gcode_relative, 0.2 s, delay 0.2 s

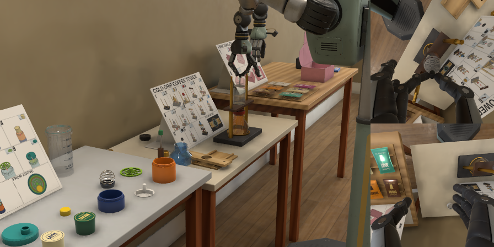R 516 -374 330, 0 0 -100, 0 100 0, 86, tips 0 -53 145, 23 51 147, 0 51 147, -23 51 147. L 485 -88 302, 1 2 -100, 87 49 2, 8, tips 0 13 144, 23 -78 145, 0 -12 146, -23 -78 145. Base. Camera -408 1949 732, 48 -83 -29, -87 -50 -1

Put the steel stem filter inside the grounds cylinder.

T1 G91 G1 X0.0 Y0.0 Z0.0 A0.0 B0.0 C0.0 S86.6
T2 G91 G1 X1.8 Y-1.3 Z-3.8 A-0.1 B0.8 C0.0 S0.0
